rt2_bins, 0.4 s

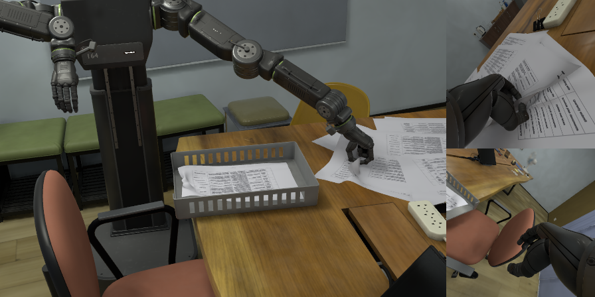R 440 -99 1020, 0 0 -100, 100 0 0, 39, tips 13 13 104, 18 65 105, 3 65 105, -10 66 102, -23 68 92. L 510 692 774, -1 -3 -100, -41 -91 4, 0, tips 15 -31 90, 16 -43 92, 5 -37 56, -8 -34 50, -18 -34 45. Camera 1834 106 1536, -89 12 -44, 16 99 -5

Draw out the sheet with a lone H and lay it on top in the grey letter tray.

0 128 128 128 128 128 128 129 128 128 128 128 128 128 128 128 128 128 128 128 128 128 128 130 126 130 129 128 128 255 128 129 129 128 128 128 128 128 130 128 128 130 128 128 130
